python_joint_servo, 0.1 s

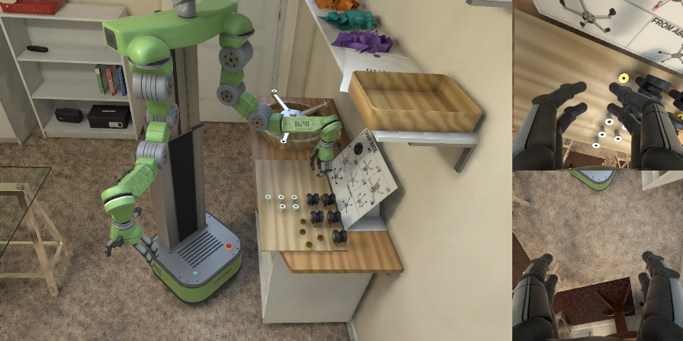R joints 52 -20 75 56 123 144 40, 326 -511 975, 0 0 -100, 86 52 0, 126, tips 18 -74 147, 18 74 147, -18 74 147, -18 -74 147. L joints 23 -6 50 61 130 134 -98, 477 364 911, 0 0 -100, 90 -43 -1, 32, tips 18 24 146, 18 -24 147, -18 -24 147, -18 23 147. Torso joints 792. Base. Camera 1054 -813 1978, -48 59 -65, 74 67 7
right.servo_j([0.909, -0.353, 1.305, 0.984, 2.146, 2.513, 0.694])
right.gripper.move(0.126)
right.move_thumb(0.018, -0.074, 0.147)
right.move_index(0.018, 0.074, 0.147)
right.move_middle(-0.018, 0.074, 0.147)
right.move_ring(-0.018, -0.074, 0.147)
left.servo_j([0.397, -0.103, 0.877, 1.069, 2.271, 2.336, -1.709])
left.gripper.move(0.032)
left.move_thumb(0.018, 0.024, 0.146)
left.move_index(0.018, -0.024, 0.147)
left.move_middle(-0.018, -0.024, 0.147)
left.move_ring(-0.018, 0.023, 0.147)
torso.move(0.792)
base.move(0.000, 0.000, 0.000)

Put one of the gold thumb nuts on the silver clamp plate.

left.servo_j([0.265, -0.061, 0.849, 1.049, 2.294, 2.318, -1.685])
left.move_index(0.018, -0.023, 0.147)
left.move_middle(-0.018, -0.023, 0.147)
left.move_ring(-0.018, 0.023, 0.146)
